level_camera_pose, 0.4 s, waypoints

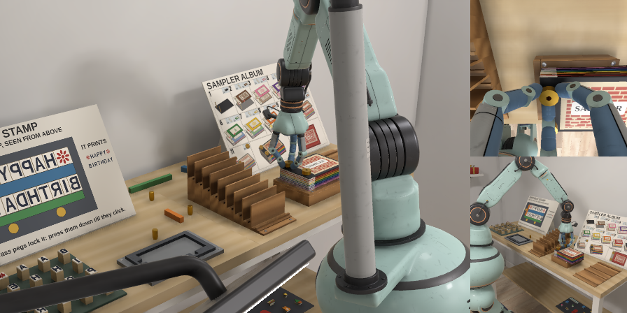R 150 728 1752, 0 100 -1, 98 1 22, 19, tips 0 -18 147, 15 9 147, -14 8 146. Base. Camera 821, 0 38 93, 100 -1 0
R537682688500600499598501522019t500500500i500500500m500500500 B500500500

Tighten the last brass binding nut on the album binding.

R537682688500600500578500438004t500509496i489493494m511494494
